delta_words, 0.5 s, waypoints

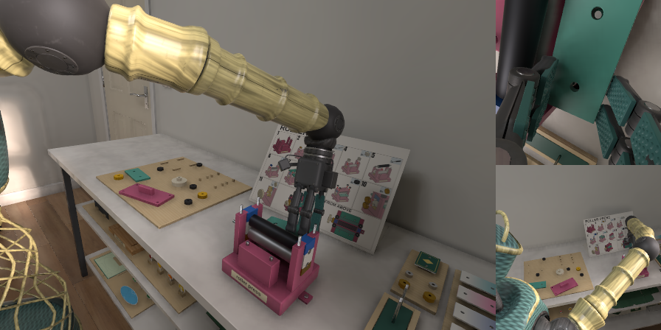R 149 322 504, -12 94 -32, 60 32 73, 49. Base. Camera 442, 2 35 94, 100 -7 0

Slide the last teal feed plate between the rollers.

R left 3 down 1 near 6 cw 5 B500500500
